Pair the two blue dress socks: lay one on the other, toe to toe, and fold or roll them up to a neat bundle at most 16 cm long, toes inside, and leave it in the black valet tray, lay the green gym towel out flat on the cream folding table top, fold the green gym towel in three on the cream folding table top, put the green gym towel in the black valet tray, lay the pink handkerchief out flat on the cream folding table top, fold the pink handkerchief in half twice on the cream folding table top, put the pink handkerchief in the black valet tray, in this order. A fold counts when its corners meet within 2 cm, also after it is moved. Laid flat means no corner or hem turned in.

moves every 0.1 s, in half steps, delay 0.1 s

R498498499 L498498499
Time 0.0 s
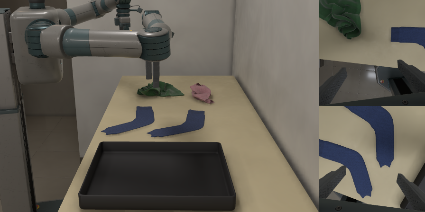C520 R493619644500600500525500403128e496562560 L454602739500600500525500403128e407554807

R498492499 L498492499
R498478499e501484502 L498478499e504482499
R499460498e500464500 L499460498e504464499
R498446499e500448500 L499444498e504448499
R498442499e500444500 L497440497e504444499
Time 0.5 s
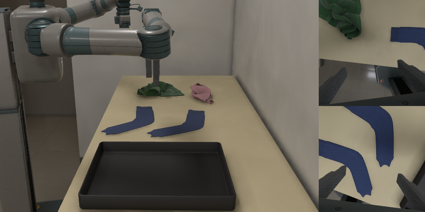C520 R493615644500600500525500403128e496557560 L454598739500600500525500403128e407549807

R498446499e500448500 L498446499e502446499
R499460498e500462500 L498460499e502462499
Le502482499
hold
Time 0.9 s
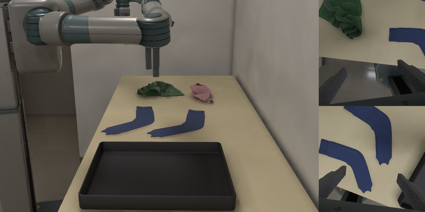C520 R493607644500600500525500403128e496550560 L454590739500600500525500403128e407542807

hold
R498496499
hold
hold
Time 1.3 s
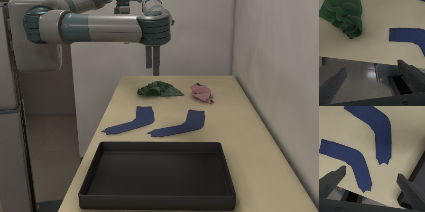C520 R493607644500600500525500403128e496550560 L454590739500600500525500403128e407542807

B500499497
B500493485
B499485467
B499477450
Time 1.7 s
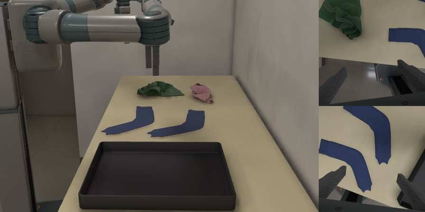C520 R493606640500600499522499403128e493550552 L457590736500600499522499403128e414542802

B498472440
B498470437
B498473441
B499479452
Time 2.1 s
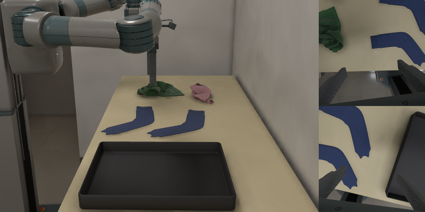C520 R492607605500600500506500400128e476550519 L473589705500600500506500400128e442541779

B499487470
hold
hold
hold
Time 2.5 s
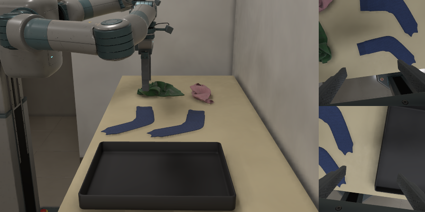C520 R489606591500600501498501400128e470550510 L477589693500600500498500400128e449542772

hold
hold
hold
hold
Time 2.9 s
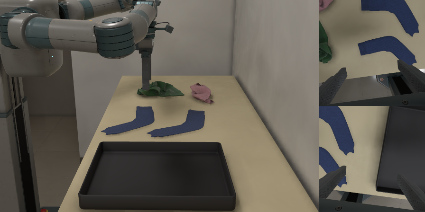C520 R489606592500600500499500400128e470550510 L477590694500600500498500400128e450542772

hold
hold
R499504504500498500460 L507506502500494500460
R501510510500496500460 L517516501500488500460
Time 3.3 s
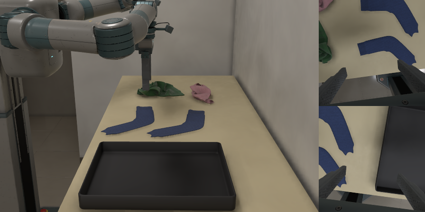C520 R489606592500600500499500400128e470550510 L477590694500600500498500400128e450542772

R504524520500492500460 L538532503500476500460
R509534531500488500460 L558548506500466500460
R512546542500484500460 L578566511500454500463
R514554550500482500482 L591578513500446500500
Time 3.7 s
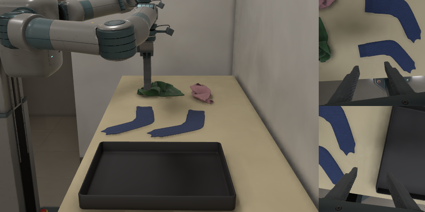C520 R490611596499600500504500400046e473553514 L484595695499600500513500401039e451546771

R516558554500482500500 L600582513501440498500
R516560554501482498500 L601584512501440498500
R516558554501480498500 L601584512501440498500
R513560552501480498500 L601584512501440498500e532538468
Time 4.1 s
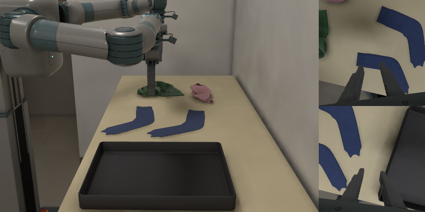C520 R493621605500600500514500401039e477559523 L501610697499600500546500411040e456553767

R516558554500480500500 L601584512501438498500e535538463
R515560552500480500500 L601584512501438498500e538538458
R516560554502480499500 L601586512501438498500e539542453
R516560554502480499500 L603584512501440496500e541538448
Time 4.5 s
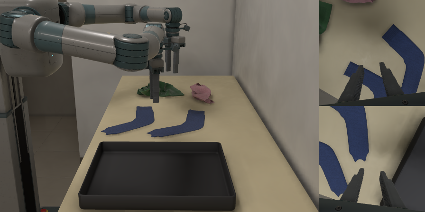C520 R496631614499600499526500403039e481566532 L519624699499600500574501433040e462559760

R516558554501480498500 L603584512501440496500
R515558552499480498500 L601582512501440496500
R512552549501482498500 L593576511501444498500
R512546542502484499500 L582566510501450498500
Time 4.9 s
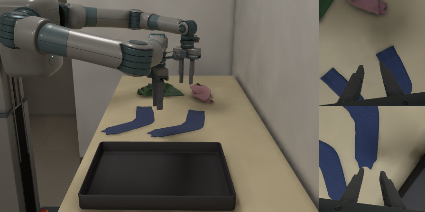C520 R499642624500600499537500407039e483571542 L537639702499600500593501463040e469566750

R507536531502488499500 L562548505501462498500
R506522519 L540532503499474496500
R503510510 L521514500
hold
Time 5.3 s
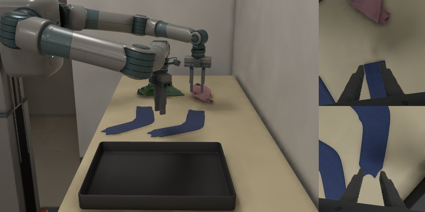C520 R501648629500600500544500410039e483574546 L547648703499600500599501484040e473570744

hold
L499498496502500499500
R497498497
hold
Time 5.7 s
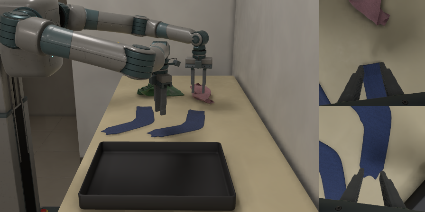C520 R501648629500600500544500410039e483574546 L548648703500600500599500485040e473570743

R497500497 L498498499
R493512496 L496510493
R488530493500498500500 L494528487
R477558486 L493558475
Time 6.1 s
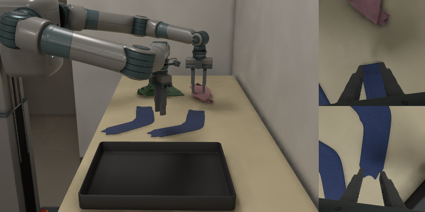C520 R501649629500600500544500410039e483574546 L548649703500600500599500485040e473570743

R470580482 L491580467500498500500
R470588482 L491586467e510544464
R475582486 L492580473
R485564490 L494562485
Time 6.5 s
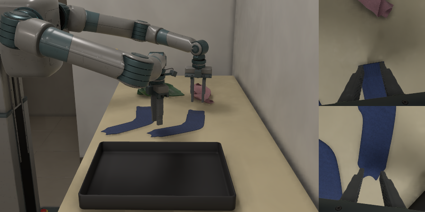C520 R496662627500600500544500410039e480583544 L547663698500600500599500485040e474578738

R492550494 L496548493
R495534497 L497532497
R498522499 L498522499
hold
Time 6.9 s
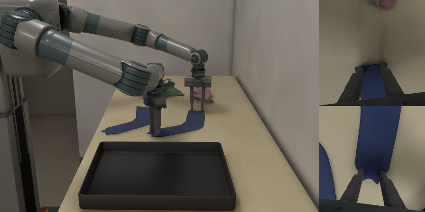C520 R495671626500600500544500410039e479587544 L546671697500600500599500486040e474582737

R499504498500498500500
hold
hold
hold
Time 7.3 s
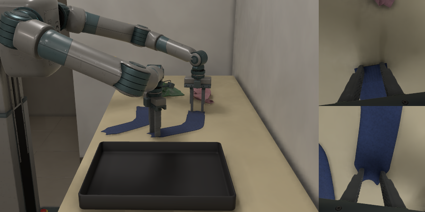C520 R495671626500600500545500411039e479587544 L546671697500600500599500486040e474582736

hold
hold
hold
hold
L498504499
hold
hold
R498504499
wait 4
R498504499500500500492 L498504501500500500492
hold
R498504499500500500492 L496504501500500500492
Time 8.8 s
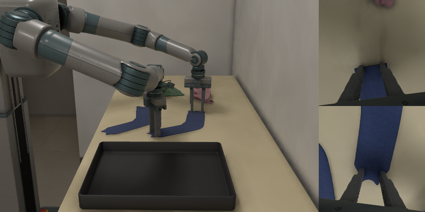C520 R495671626500600500545500411032e479588544 L547671697500600500599500486032e474582736

R498504499500500500492
R498504499500500500492 L496504501500500500492
R498504499500500500492
R498504499498500501492 L498504501500500500493
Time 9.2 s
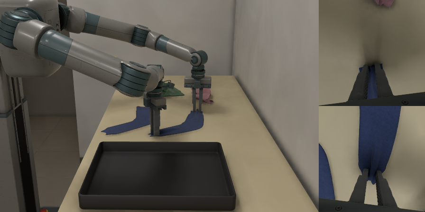C520 R495671626500600500545500411016e479588544 L546671696500600500599500486016e474582736

R498504499498500501493
R498504499498500501495 L498504501500500500497
R498504499500500500497
hold
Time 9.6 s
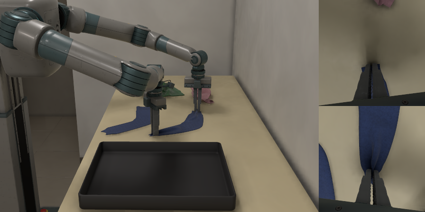C520 R495671626500600500545500411004e479587545 L547671696500600500599500486004e474582736

hold
hold
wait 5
R495496497 L494496502
R493486498 L490486503
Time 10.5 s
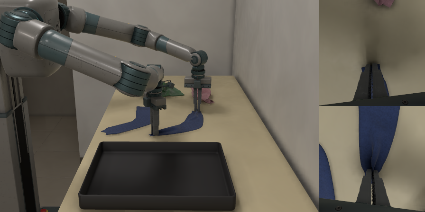C520 R495671626500600500545500411004e479587544 L546671696500600500599500486004e474582736

R487466500 L483466505
R484446501500498500500 L474444505500498500500
R474426503500498500496 L464424506
R466416504500496500500 L455416509501496502500
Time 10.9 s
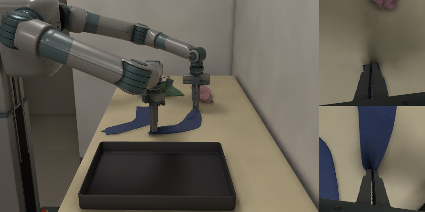C520 R493664626500600500545500411003e480584543 L543664698500600500599500486004e472578742

R454414505500496500500 L441416513501494502500
R445416505500494500500 L430418516501494502500e468458561
R431426507501492502500 L412426521501492502500e456462571
R421438508499490502500 L398436523501492502500e450466573
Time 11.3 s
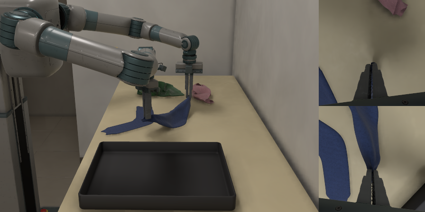C520 R485650627501600500548500412003e482577543 L532650700500600500599500490004e466571753

R414460511499490502500 L388458524501490502500e442478573
R414482511500490500500 L386482525501490502500
R419506509500490500500 L392506523501490502500
R427522507501492502500 L404520520499492502500
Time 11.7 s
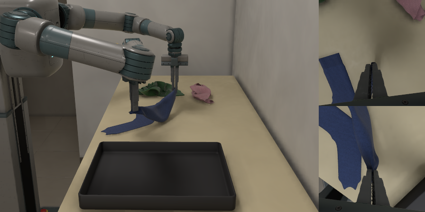C520 R472645629500600500553500415003e483575545 L516645704501600501600499495004e458569763

R445524505501494502500 L427524513499494502500
R461520503501496502500 L450518508
L472510504
R489504499
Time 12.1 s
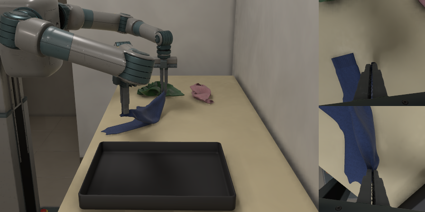C520 R463649630500600500556500417003e482580548 L504649707500600500600500498004e449570771

hold
hold
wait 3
R497498497 L499496496
hold
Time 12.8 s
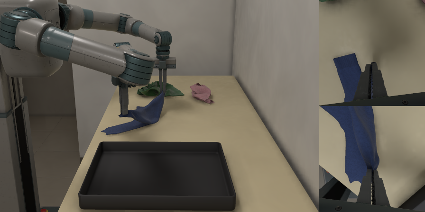C520 R462649630499600500556500417003e482580548 L504649707499600500600501498004e449570771

L497496497
R497498497
hold
hold
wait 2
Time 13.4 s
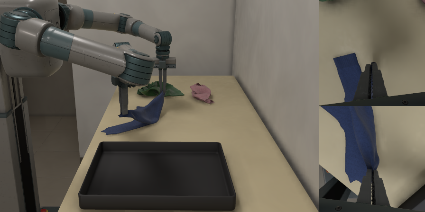C520 R462649630499600500556500417003e482580548 L503649707499600500600501498004e449570771

hold
R494504500 L491502498500498500500
R487510500499498498500 L484508501
R473522501499496498500 L468522505502496499500
R463532502499494498500 L453532510501496498500
R452546506500494500500 L437546512499494498500
